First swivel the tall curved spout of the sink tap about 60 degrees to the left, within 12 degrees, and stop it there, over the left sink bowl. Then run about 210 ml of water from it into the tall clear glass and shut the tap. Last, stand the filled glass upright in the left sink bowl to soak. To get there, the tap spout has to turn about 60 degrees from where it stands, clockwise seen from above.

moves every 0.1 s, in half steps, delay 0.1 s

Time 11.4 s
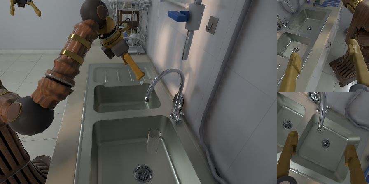C534 R502568381551583524542500409100e439573318 L364547475550553431424488436100e265519477

R498560498e507542518 L498562498e533574518
R496558498e507542518 L498558498e533572518
R496556496e507538518 L496556498e533570516
R496556496e507538518 L496556496e531570516
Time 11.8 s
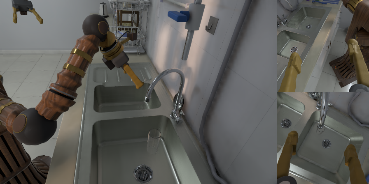C534 R502578381551583524542500409100e439582318 L364557475550553431424488436100e265528477

R496556496e507540518 L496556496e531572516
R496554498e507540520 L498556496e531572516
R498548498e509534522 L498548498e533572516
R498536498e509522522 L498536498e533560514
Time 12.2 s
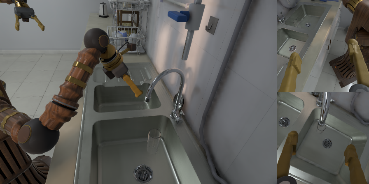C534 R502587381551583524542500409100e439591319 L364566475550553431424488436100e265537477

Re509508522
hold
hold
hold
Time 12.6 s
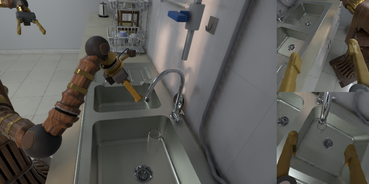C534 R502589381551583524542500409100e439594319 L364568475550553431424488436100e266541477

hold
hold
hold
hold
